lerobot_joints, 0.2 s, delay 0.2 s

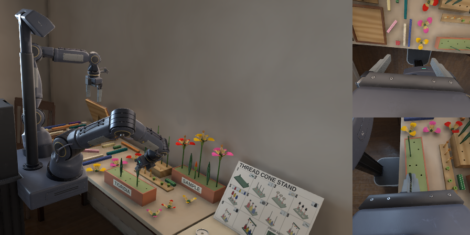R joints 71 40 50 105 -13 59 -110, 378 -284 174, -3 67 -74, 100 5 1, 2. L joints -18 9 1 91 -19 87 21, 404 188 425, 0 0 -100, 0 -100 0, 110. Torso joints 578. Base. Camera -552 -1445 925, 68 67 -30, 72 -69 8
{"right_j1.pos": 70.7, "right_j2.pos": 40.5, "right_j3.pos": 50.5, "right_j4.pos": 104.7, "right_j5.pos": -13.0, "right_j6.pos": 59.3, "right_j7.pos": -109.9, "right_grip.pos": 2, "left_j1.pos": -17.6, "left_j2.pos": 9.2, "left_j3.pos": 1.1, "left_j4.pos": 91.1, "left_j5.pos": -19.1, "left_j6.pos": 86.6, "left_j7.pos": 21.0, "left_grip.pos": 100, "t1.pos": 577.6, "forward.pos": 0.0, "left.pos": 0.0, "turn_left.pos": 0.0}

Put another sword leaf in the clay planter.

{"right_j1.pos": 70.4, "right_j2.pos": 41.5, "right_j3.pos": 49.8, "right_j4.pos": 104.7, "right_j5.pos": -13.7, "right_j6.pos": 58.5, "right_j7.pos": -110.1, "right_grip.pos": 0, "left_j1.pos": -17.6, "left_j2.pos": 9.2, "left_j3.pos": 1.1, "left_j4.pos": 91.1, "left_j5.pos": -19.1, "left_j6.pos": 86.6, "left_j7.pos": 21.0, "left_grip.pos": 100, "t1.pos": 577.6, "forward.pos": 0.1, "left.pos": -0.1, "turn_left.pos": 0.0}
